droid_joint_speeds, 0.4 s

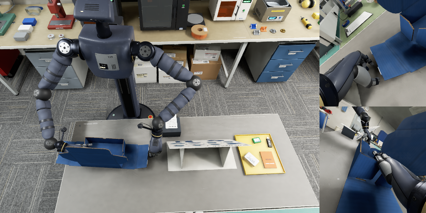R joints 42 36 -65 62 137 -56 -95, 530 -122 9, -2 52 -85, 21 84 50, 29, tips 56 104 75, 27 144 96, 4 153 102, -18 145 97, -40 123 85. L joints 43 63 -73 107 33 -46 64, 500 280 28, -3 -11 -99, -100 0 3, 27, tips 15 -17 124, 15 -76 125, 6 -43 74, -10 -40 66, -22 -39 59. Torso joints 749. Base. Camera 934 361 1186, -56 -4 -83, -7 100 0

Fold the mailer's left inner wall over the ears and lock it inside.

[0.00, 0.00, 0.00, 0.00, 0.00, 0.00, 0.00, 0.68, -0.007, 0.002, 0.000, 0.000, 0.000, 0.000, 0.000, 0.000, 0.000, 0.000, 0.000, 0.000, 0.001, -0.001, 0.001, -0.03, -0.06, 0.03, -0.01, 0.00, 0.03, 0.07, 0.72, 0.000, 0.000, 0.000, 0.000, -0.009, 0.000, 0.000, 0.000, 0.000, 0.000, 0.003, 0.003, 0.000, 0.000, 0.000, 0.000, 0.000, 0.000, 0.000]
